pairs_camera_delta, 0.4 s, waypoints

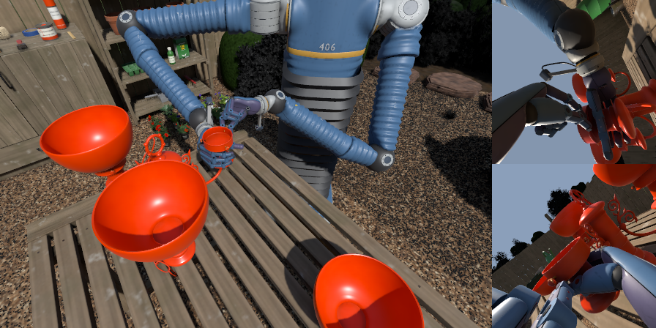R -42 -32 733, 83 38 -40, -56 59 -59, 23, tips 22 9 146, 23 52 141, 6 43 138, -10 55 136. L -55 -108 752, -31 73 -61, 88 46 10, 0, tips 23 -28 145, 24 -46 143, 5 -31 67, -8 -29 61. Camera 651, -3 -71 -70

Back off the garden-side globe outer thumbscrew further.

R: position x=+0 y=+1 z=+3 rotation rx=+0.6 ry=+0.8 rz=-0.1 grip=-13 thumb thumb_x=-5 thumb_y=+12 thumb_z=+0 index index_x=-3 index_y=-16 index_z=-6 middle middle_x=+0 middle_y=+0 middle_z=+0 ring ring_x=-1 ring_y=-2 ring_z=-1 | L: position x=+4 y=-3 z=-1 rotation rx=+12.3 ry=-21.9 rz=+21.1 thumb thumb_x=+0 thumb_y=+0 thumb_z=+0 index index_x=-2 index_y=+3 index_z=-1 middle middle_x=+0 middle_y=+0 middle_z=+1
